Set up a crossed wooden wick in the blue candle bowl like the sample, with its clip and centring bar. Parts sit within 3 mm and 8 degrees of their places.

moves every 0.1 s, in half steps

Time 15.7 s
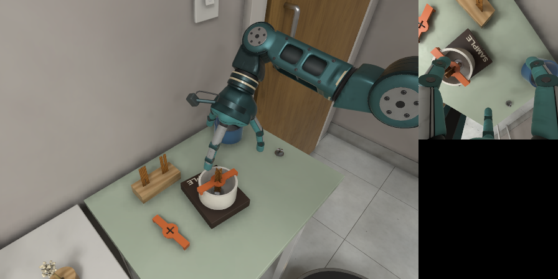C542 R512609370490599506552500585148t500416653i573542653m427542653e577553338

hold
R500496500501498502500t500506500i495497500m505497500
R497488500505494503500t500512500i490494500m510494500
R494480499511490507500t500511500i490494500m510494500
R493474498513484510500t500509500i491495500m509495500
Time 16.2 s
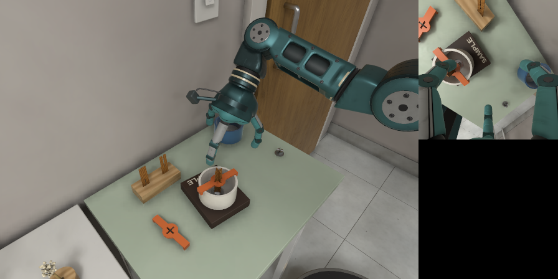C542 R511606370486598511547497588127t500428653i562536653m438536653e578554337

R490470497517480512500t500506500i491495500m509495500
R489468499520476515500t500505500i491495500m509495500
R486468498524470517500t500505500i491495500m509495500
R483466498528464519500t500507500i491495500m509495500
R483468498530460519500t500508500i490494500m510494500
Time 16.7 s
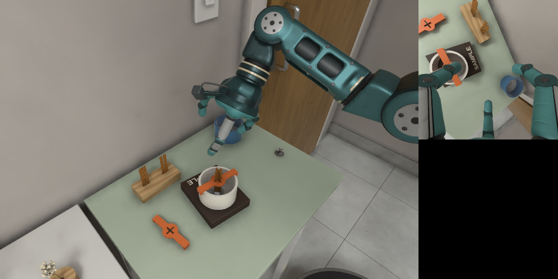C542 R507597370466591525523483596100t500438653i549528653m451528653e581556333

R482472499533458520500t500508500i490494500m510494500
R480476500533456520500t500508500i490494500m510494500
R479480499533456520500t500508500i490494500m510494500
R480484500535454518500t500508500i489494500m511494500
R480486500535454518500t500509500i489494500m511494500
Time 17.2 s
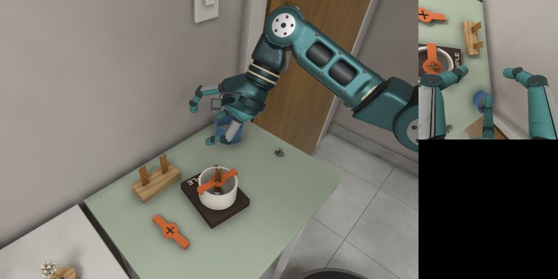C542 R501591370439573531489454588068t500451653i534519653m466519653e584558329

R480488500534454517500t500512500i489493500m511493500
R481494502535452516500t500512500i489493500m511493500
R480496503534452514500t500513499i495497499m505497499
R478496502534452514500t500513499i494497499m506497499
R477494503534452511500t500513500
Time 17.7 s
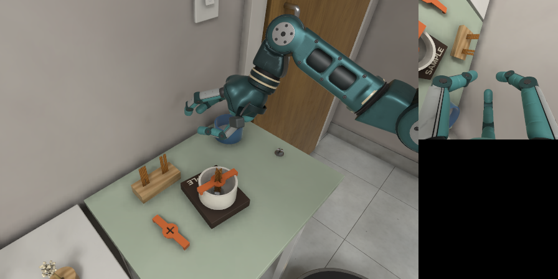C542 R495589370418555519465427558036t500470652i522512652m478512652e586559329

R478494502534450511500t500503499i495497498m505497498
R478494502533450510500t500512495i481489491m519489491
R478494502535450508500t500504500i500500501m500500501
R477494503533450507500t500511497i491495496m509495496
R477492503533450507500t500496502i509505504m491505504
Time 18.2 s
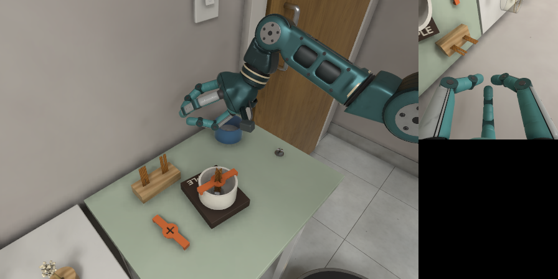C542 R489587370411546497454413518016t500481651i513507650m487507650e582556333

R477492503535448506500t500497502
R477492503534448504500
R477494503532448502500
R476494501534448501500
R474492503534448501500
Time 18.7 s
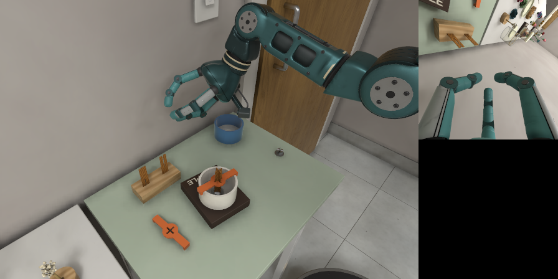C542 R482585370420549466463414464027t500478652i519511652m481511652e573550340

R476490501533448500500
R476492501532452498500
R478492502532454498500
R480492500528458496500
R483494501523466497500
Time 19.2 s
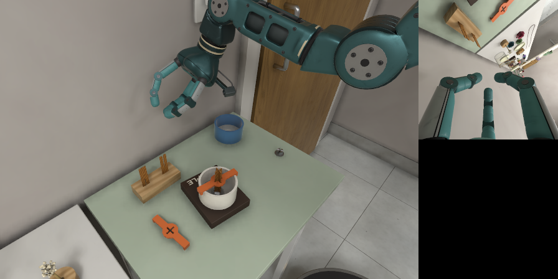C542 R477583370437561451482428433028t500478653i519511652m481511652e562541346

R487496500516474498500
R492498499513480497500
R494498499509488498500
hold
hold
hold
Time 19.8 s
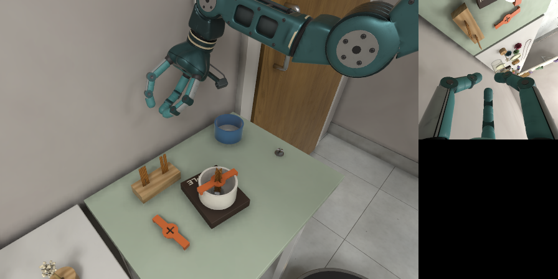C542 R475583370447567449493436424028t500478652i519511652m481511652e558537348

R500510500e500510500
R500524500e500526500
R500540500e500540500
R500550500e500544500
R500552500e500542500
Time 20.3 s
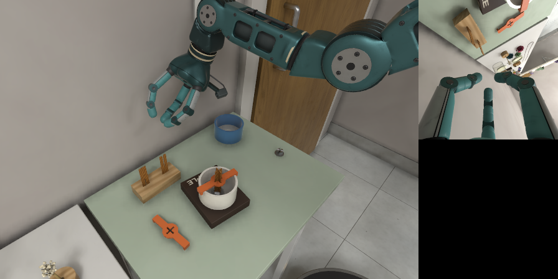C542 R475591370447567449492436424028t500478652i519511652m481511652e558544347

R500544500e500540500
R500538500e500540500
R500538500e500542500
R500542500e500542500
R500542500e500542500
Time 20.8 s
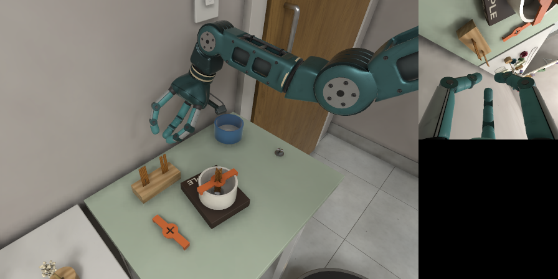C542 R475603370446567449492436424028t500478652i519511652m481511652e558555347

R500534500e500540500
R500520500e500534500
hold
hold
R500500500
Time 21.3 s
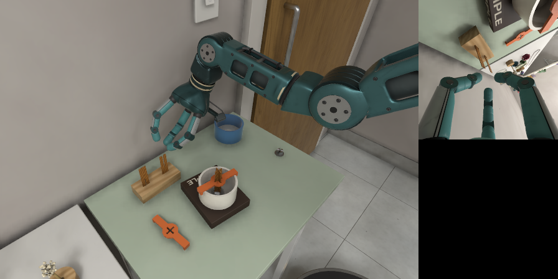C542 R475607370446567449492436424028t500478652i519511652m481511652e558562348

hold
hold
R499508498
R498518497
R496530495
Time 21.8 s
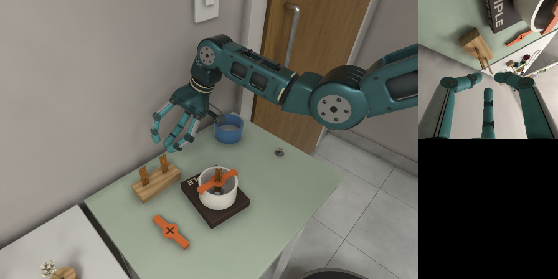C542 R475609370446567449492436424028t500478652i519511652m481511652e558562347

R494540492
R492540493
R493534495t500503500i498499500m502499500
R495522497t500505500i497498500m503498500
R498514497t500505500i496498500m504498500
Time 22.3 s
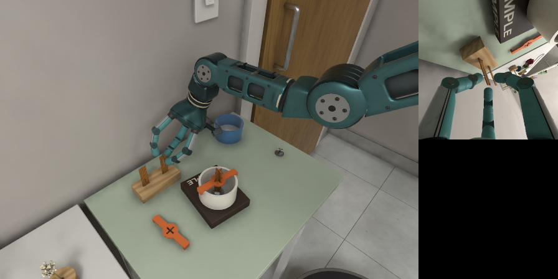C542 R473618368446567448493435424024t500480653i518510652m482510652e557561347

Rt500505500i496498500m504498500
Rt500505500i496498500m504498500
Rt500505500i496498500m504498500
Rt500505500i496498500m504498500
Rt500505500i496498500m504498500
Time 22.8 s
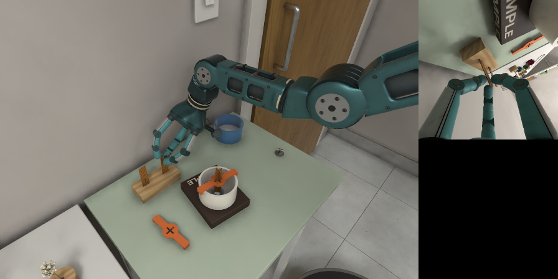C542 R473619368446567449492436424010t500488653i512507652m488507652e557561347

Rt500505500i496498500m504498500
Rt500505500i496498500m504498500
Rt500501500i499500500m504498500
Rm504497500
Rt500499499i500500499m505497499
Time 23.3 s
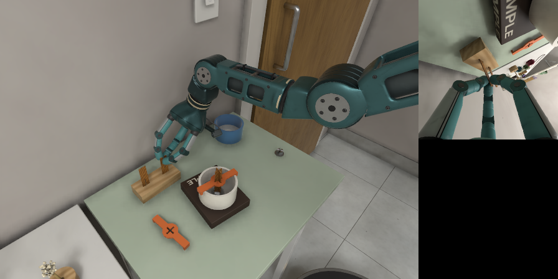C542 R473619368446567449492436424003t500492653i511506653m492505653e557561347

Rt500506498i494496497m504497497
Rt500510496i489494494m508495494
Rt500512494i486492492m511494492
hold
Ri488493493
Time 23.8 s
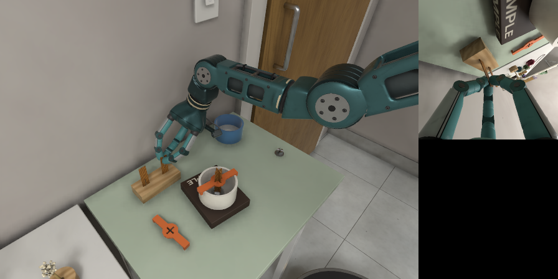C542 R473619368446567449492436424000t500494653i509505652m494504652e557561347

Rt500510495
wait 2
R500494500
R500486500
R500474500
R502466499
R502458499
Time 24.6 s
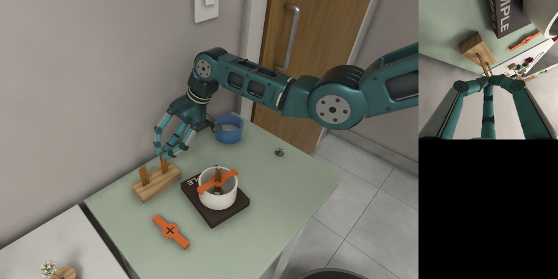C542 R473614368446567449492436424000t500494653i509505652m494504652e557561347

R506456501500502500500
R521462507500508500500
R539472510500514500500
R558486515498524501500
R575498520498530501500
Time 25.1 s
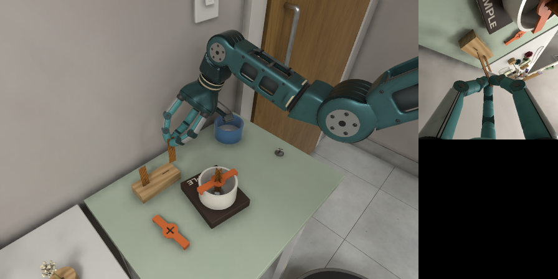C542 R481606371441567455484436425000t500494653i509505652m494504652e564568344

R583506521500534500500
R587508523500536500500
R587508523497536500500
R585508524497534500500
R585510524500534500500
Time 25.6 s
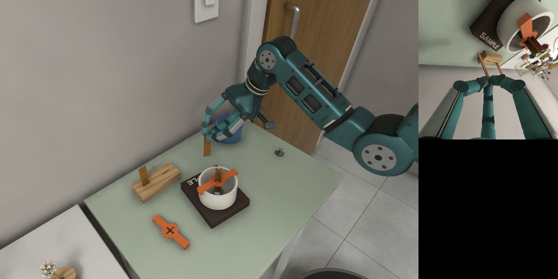C542 R504607377429567477460435435000t500494653i509505652m494504652e582580336

R587510523500536500500
R586510521500536500500
R584508523500536500500
R585508524500536500500
R585510524500536500500
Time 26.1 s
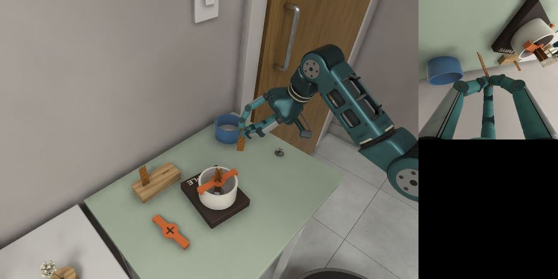C542 R527610384425567502441435451000t500494653i509505652m494504652e596586327

R587510523499538498500
R584510523499536498500
R580510521500534500500
R575512520502532499500
R559514517502526499500
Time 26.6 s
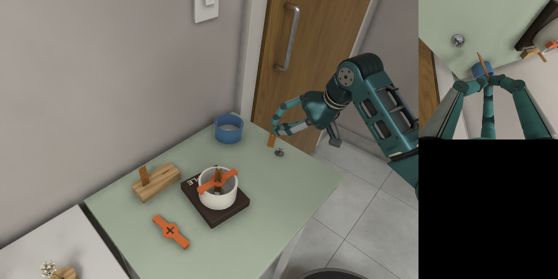C542 R550612391430567526428435473000t500494653i509505652m494504652e605588317

R541516513500518500500
R523516507500510500500
R510512503500506500500
R503506500
R500502500
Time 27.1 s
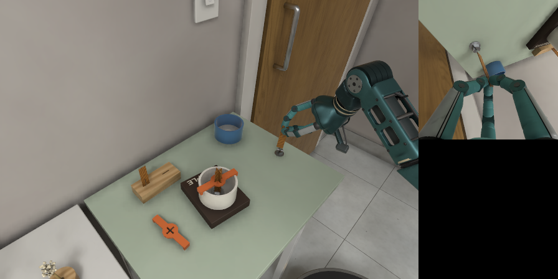C542 R556616393433566532426435480000t500494653i509505652m494504652e607589314

hold
hold
R500502500500498497500
R500504500499498496500
R500510500499498496500
R500514500
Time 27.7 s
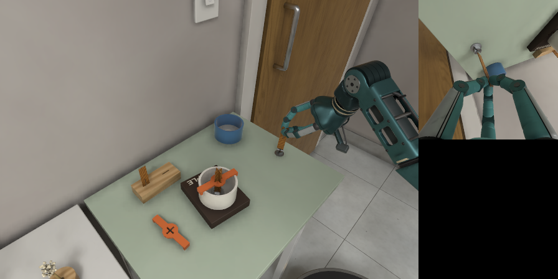C542 R556617393434568531425437479000t500494653i509505652m494504652e607589315

R500516500500498497500
R500516500
R500512500
R502510499t500508496i491495495m508495495
Rt500503499i497498499m503498499
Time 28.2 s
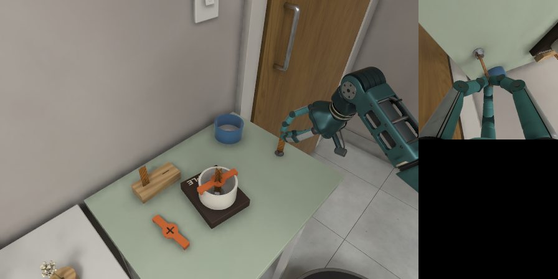C542 R556620393435569531425438479000t500494653i509505652m493504652e607589314

R500504500t500499500i501500500m499500500
Rt500499500m499501500
Rt500498499i501501499m498501499
Rt500498499i502501499
Rt500493500i505503500m495503500
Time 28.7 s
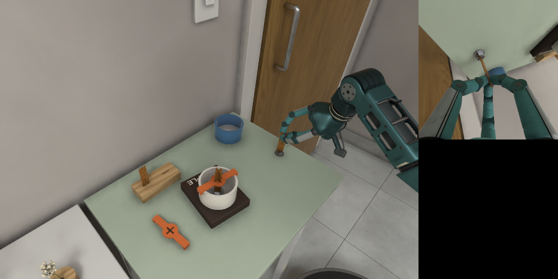C542 R556621393435569531425438479004t500491653i511506652m491505652e607589314

Rt500488500i510506500m491505500
Rt500488500m491505500
Rt500493500i504502500m493504501
hold
R500498500
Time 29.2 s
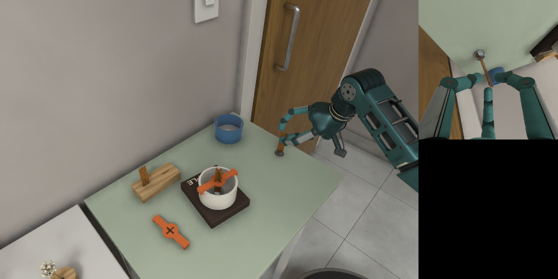C542 R556621393435569531424438479027t500478653i520511652m481511652e607589314

R500492500
R500484500
R500472500
R500460500
R497450500
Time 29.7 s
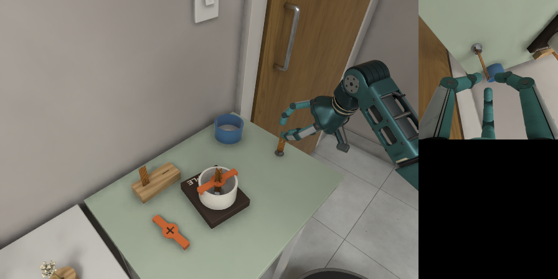C542 R556615393435569531424438479028t500478653i519511652m481511653e606589315

R490446497500498500500
R477454493500490500500
R459466487500484500500
R437480478499476498500
R421490474500470497500
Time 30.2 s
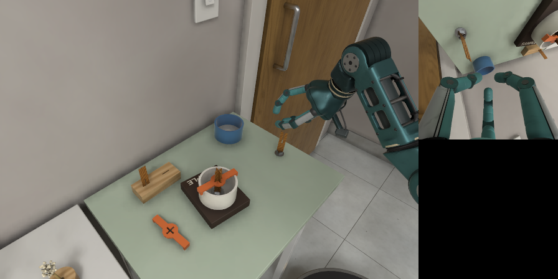C542 R547605390432569524427439471028t500478653i519511652m481511653e602588322

R408496471500466497500
R404500469499464498500
R406500468499462498500
R406500468500464497500
R403500467500464497500
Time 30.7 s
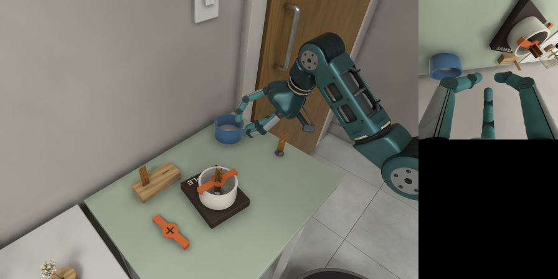C542 R522604381430572501439440448028t500478653i519511652m481511653e591585329

R403502467499464498500
R403502467499464498500
R404500469502464499500
R406500468502464499500
R404500466499464498500
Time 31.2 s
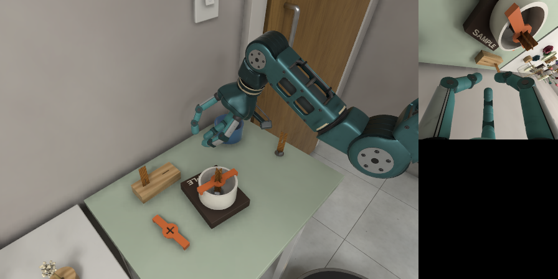C542 R496605371435573477458442430028t500478653i519511652m481511653e575578336

R403500467499464498500
R404500469500464497500
R408502471502466499500
R415506473502470499500
R433512476502476499500
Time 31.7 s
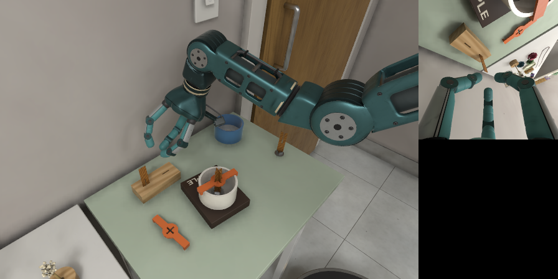C542 R471606362448574458481442421028t500478653i519511652m481511653e555563341

R452514482500484500500
R473514491500492500500
R488510494
R496506498
hold
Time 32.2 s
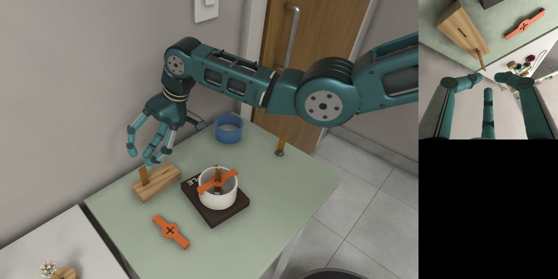C542 R464609359452574454488442419028t500478653i519511652m481511653e548555342

hold
hold
R500506500
R499514498
R496524495
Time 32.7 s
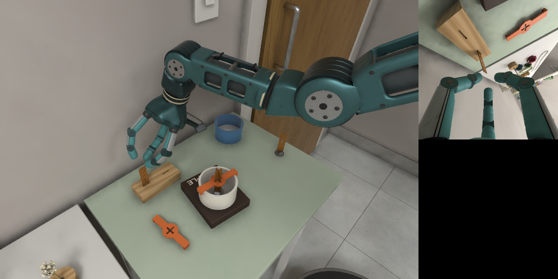C542 R464611359452574454488442419028t500478653i519511652m481511653e548555342

R493530495
R495532497
R495528497t500503500i498499500m503498500
R498518497t500505500i496498500m505497500
R499508498t500505500
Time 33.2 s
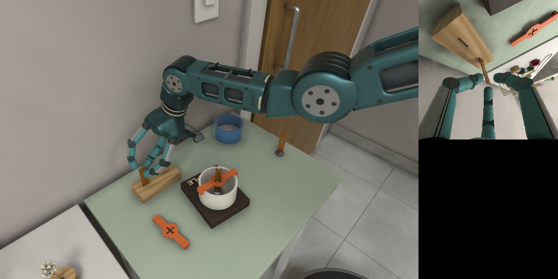C542 R462618358452574454488442419021t500481653i517510652m484509653e547553342

R500504500t500505500i496498500m505497500
Rt500505500i496498500m505497500
Rt500505500i496498500m505497500
Rt500505500i496498500m505497499
Rt500505500i496498500m505497499
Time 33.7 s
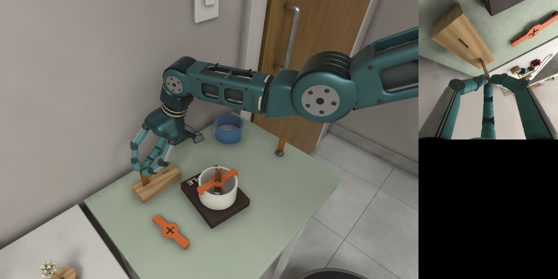C542 R462618358452574454488442419007t500489653i512507652m491505653e546553342

Rt500505500i496498500m505497500
Rt500505500i496498500
Rt500502498i497498498m502499498
Rt500505496i493496495m506496495
Rt500508495i489494493m511494493
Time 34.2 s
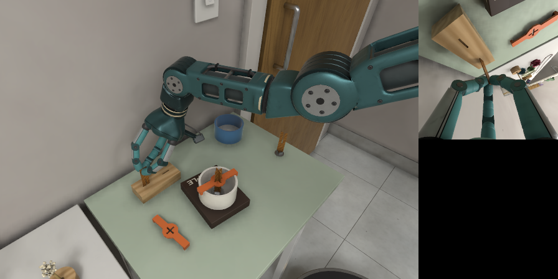C542 R462618358452574454488442419001t500492652i510506652m493504652e546553342

Rt500509495i489494493m511494493
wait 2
R500496500
R500482500i490494494e499482498
R500466500e499462498
R500452500e500454500
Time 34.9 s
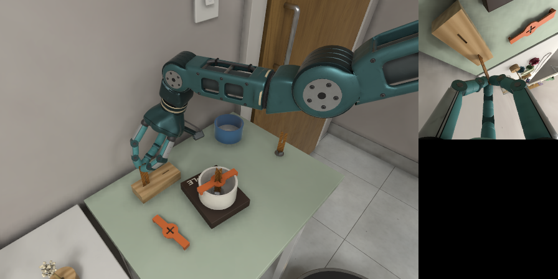C542 R462614358452574454488442419000t500493652i509505651m494503652e546549342

R502446499e502458499
R500448500e502458499
R500454500e500458500
R500464500e497456500
R500480500e496462501
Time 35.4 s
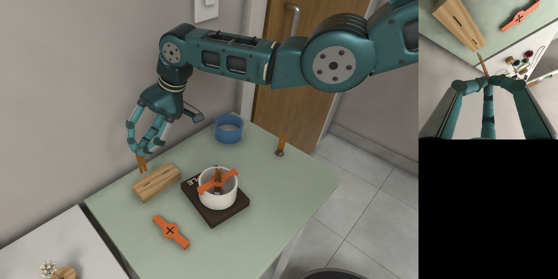C542 R462601358452574454488442419000t500493652i509505651m494503652e547538341

hold
hold
hold
hold
R503498500
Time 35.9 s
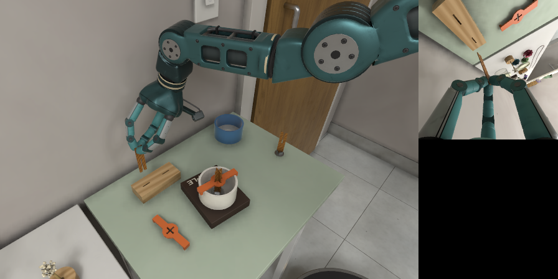C542 R462601358452574454488442419000t500493652i509505651m494503652e546536342

R512498503500498500500
R526498510
R546496520500494500500
R567496526500492500500
R584494533500490500500
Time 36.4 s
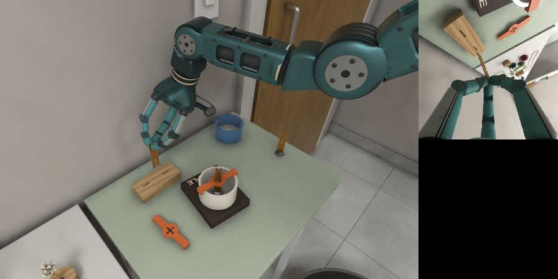C542 R472600362453575452491442419000t500493652i509505651m494503652e554544342

R597494538500490500500
R601494540500488500500
R601494540500488500500
R601492540498488501500
R601494540497488500500
